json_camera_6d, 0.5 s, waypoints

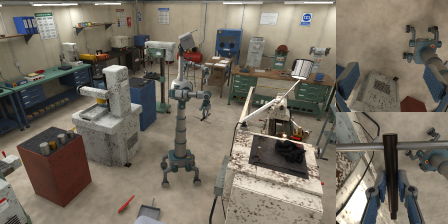R 343 47 1971, 0 89 46, -77 -30 57, 18. L 528 -395 2991, 0 89 46, 8 46 -89, 96. Base. Camera 1443, 0 -89 -46
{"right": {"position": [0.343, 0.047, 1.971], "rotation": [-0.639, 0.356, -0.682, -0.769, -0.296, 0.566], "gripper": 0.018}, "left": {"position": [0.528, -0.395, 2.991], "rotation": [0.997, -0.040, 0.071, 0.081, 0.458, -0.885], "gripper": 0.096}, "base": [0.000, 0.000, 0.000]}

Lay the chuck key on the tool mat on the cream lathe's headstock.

{"right": {"position": [0.342, 0.043, 1.972], "rotation": [-0.639, 0.354, -0.683, -0.769, -0.295, 0.567], "gripper": 0.000}, "left": {"position": [0.528, -0.395, 2.993], "rotation": [0.997, -0.040, 0.071, 0.082, 0.455, -0.887], "gripper": 0.096}, "base": [-0.016, -0.034, 0.000]}
